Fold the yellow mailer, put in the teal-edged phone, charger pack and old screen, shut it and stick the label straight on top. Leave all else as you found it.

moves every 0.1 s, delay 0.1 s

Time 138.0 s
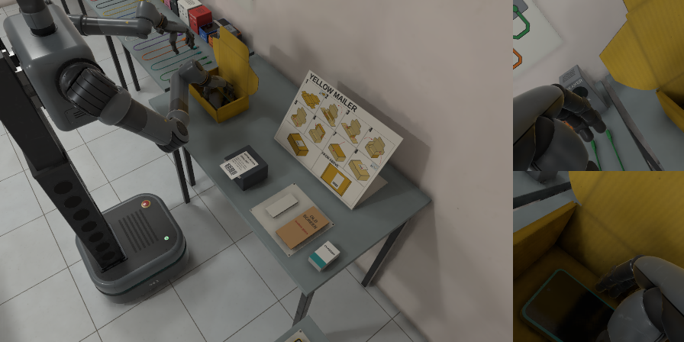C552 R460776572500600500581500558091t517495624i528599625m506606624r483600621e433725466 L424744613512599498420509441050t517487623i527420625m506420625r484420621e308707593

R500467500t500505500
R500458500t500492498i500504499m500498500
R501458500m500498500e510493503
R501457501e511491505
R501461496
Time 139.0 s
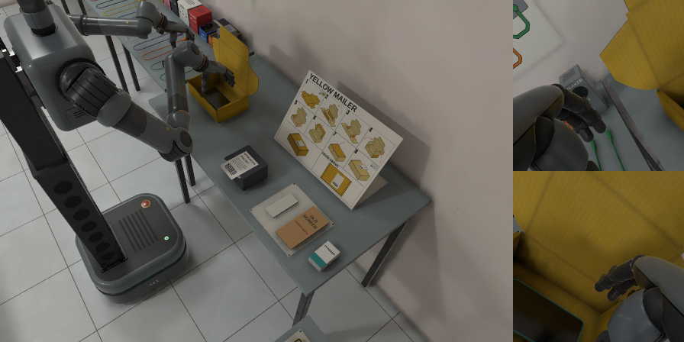C552 R463748554500600501586499551090t517494624i528600625m506600625r483600621e437725453 L424744613512599498420508441050t517487623i527420625m506420625r484420621e308707593

R508499440500509501500
R508498440500509501500
R509498439500509500500i500499500m500499500r500499500
R514499440500510500500e484491451
R521500444500512500500t500501500r500499500e485489457
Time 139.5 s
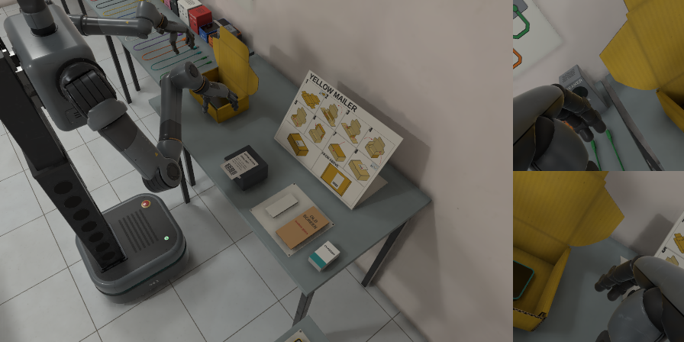C552 R467746521501600503593498536090t517494624i528600625m506600625r483600621e430726424 L424744613512599498420508441050t517487623i527420625m506420625r484420621e308707593

R528502447500513500500m500499500r500499500e484489464
R532503450500514500500r500498500e485489470
R534502451501514500500t500505501i500498500m500498500r500499500e486489475
R535502450501514499500t500502500r500498500e486491478
R535502449501515499500t500503500r500499500e488492482
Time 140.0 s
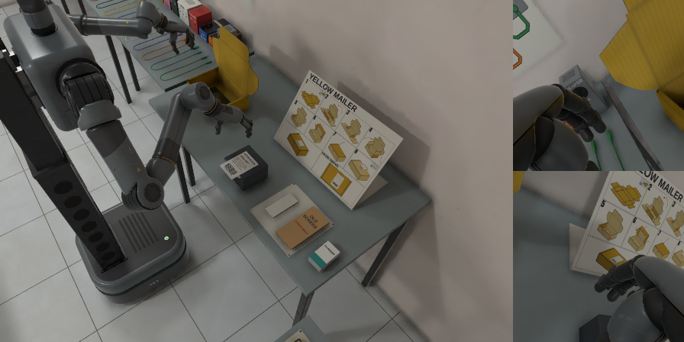C552 R483747492501600505599498512087t517496624i528598625m506599624r483598621e422720405 L424744613512599498420508441050t517487623i527420625m506420625r484420621e308706593

R535502449501515499500t500506501i500497501m500498500r500498500e490492485
R535502450501514499500t500501500i500499500m500499500
R534502451500514500500t500503500i500497500m500498500r500498500
R534502450500515500500t500496499i500503499m500499500r500499500
R534501451501514499500t500502500i500499500m500498500r500499500e499495496
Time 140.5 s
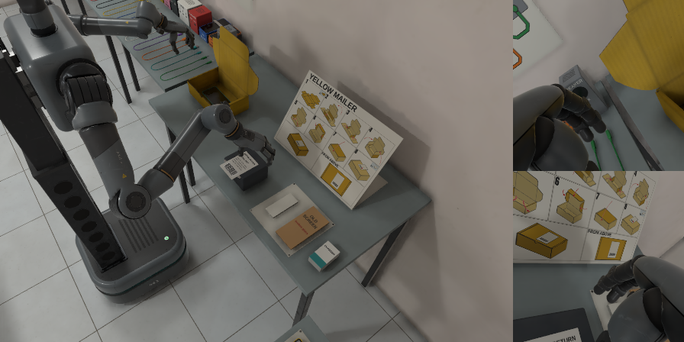C552 R503748464503600507599498485079t517500624i528595625m506596624r483596621e417716397 L424744613512599498420508441050t517487623i527420625m506420625r484420621e308707593

R534502451501514499500t500499500i500499500r500499500e502495496
R534502451501514499500t500503500r500498500e506496499
R534501450500514499500t500499500m500499500e509497501
R535501450500514499500t500501500m500499500r500498500e512496502
R535502450501514499500t500506500i500497500m500497500r500499500e515496504
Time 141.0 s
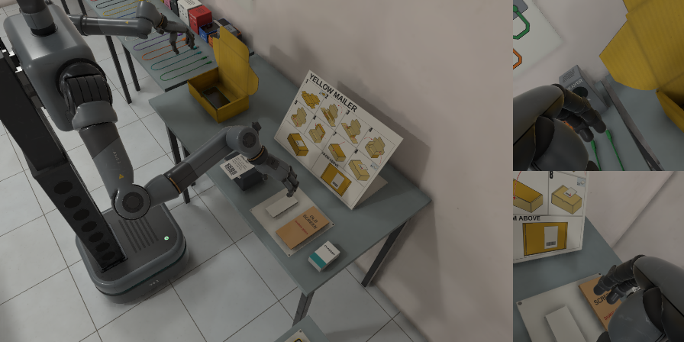C552 R524748434506600508590498456077t517501624i528594625m506594624r483594621e420714396 L424744613512599498420509441050t517487623i527420625m506420625r484420621e308707593

R534501451501514499500t500499500i500501500m500499500r500499500e517495506
R534501450500515499500t500502500i500498500m500498500r500499500e521493507
R534501451500514499500t500499500r500498500e524492509
R535501451501514499500t500501500i500499500e527490511
R535503451501514499500t500507500i500497500m500498500e531488514
